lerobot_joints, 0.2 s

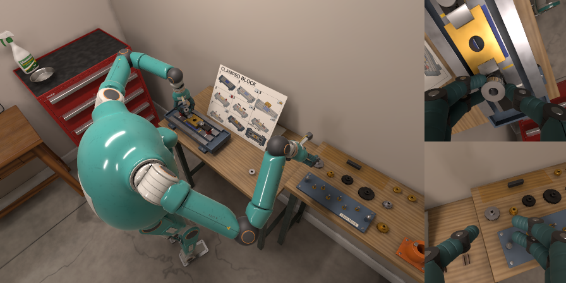R joints 38 52 4 111 41 -92 117, 563 -391 230, 69 -6 -72, -9 -100 0, 41, tips 0 -30 145, 12 29 146, -12 29 147. L joints 72 76 -61 130 84 -88 51, 360 244 127, 4 4 -100, -94 33 -3, 21, tips 0 19 145, 12 -19 146, -12 -19 146. Torso joints 475. Base. Camera 5 -710 1066, 28 56 -78, 82 -56 -11
{"right_j1.pos": 38.0, "right_j2.pos": 51.7, "right_j3.pos": 4.1, "right_j4.pos": 111.2, "right_j5.pos": 40.7, "right_j6.pos": -92.2, "right_j7.pos": 116.8, "right_grip.pos": 33, "right_thumb_x.pos": 0.0, "right_thumb_y.pos": -29.7, "right_thumb_z.pos": 145.5, "right_index_x.pos": 11.5, "right_index_y.pos": 28.7, "right_index_z.pos": 146.2, "right_middle_x.pos": -11.5, "right_middle_y.pos": 29.1, "right_middle_z.pos": 147.0, "left_j1.pos": 71.7, "left_j2.pos": 76.2, "left_j3.pos": -61.3, "left_j4.pos": 130.0, "left_j5.pos": 84.4, "left_j6.pos": -87.6, "left_j7.pos": 50.8, "left_grip.pos": 17, "left_thumb_x.pos": 0.0, "left_thumb_y.pos": 18.9, "left_thumb_z.pos": 144.9, "left_index_x.pos": 11.5, "left_index_y.pos": -18.8, "left_index_z.pos": 145.9, "left_middle_x.pos": -11.5, "left_middle_y.pos": -19.3, "left_middle_z.pos": 146.2, "t1.pos": 475.0, "forward.pos": 0.0, "left.pos": 0.0, "turn_left.pos": 0.0}

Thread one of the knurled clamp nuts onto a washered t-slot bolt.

{"right_j1.pos": 38.1, "right_j2.pos": 51.7, "right_j3.pos": 4.1, "right_j4.pos": 111.2, "right_j5.pos": 40.7, "right_j6.pos": -92.2, "right_j7.pos": 116.8, "right_grip.pos": 33, "right_thumb_x.pos": 0.0, "right_thumb_y.pos": -30.6, "right_thumb_z.pos": 145.4, "right_index_x.pos": 11.5, "right_index_y.pos": 28.8, "right_index_z.pos": 146.1, "right_middle_x.pos": -11.5, "right_middle_y.pos": 29.0, "right_middle_z.pos": 147.1, "left_j1.pos": 71.6, "left_j2.pos": 76.2, "left_j3.pos": -61.4, "left_j4.pos": 130.0, "left_j5.pos": 84.2, "left_j6.pos": -87.5, "left_j7.pos": 50.7, "left_grip.pos": 18, "left_thumb_x.pos": 0.0, "left_thumb_y.pos": 20.9, "left_thumb_z.pos": 144.9, "left_index_x.pos": 11.5, "left_index_y.pos": -19.8, "left_index_z.pos": 145.9, "left_middle_x.pos": -11.5, "left_middle_y.pos": -21.3, "left_middle_z.pos": 146.2, "t1.pos": 474.8, "forward.pos": -0.1, "left.pos": -0.1, "turn_left.pos": 0.0}
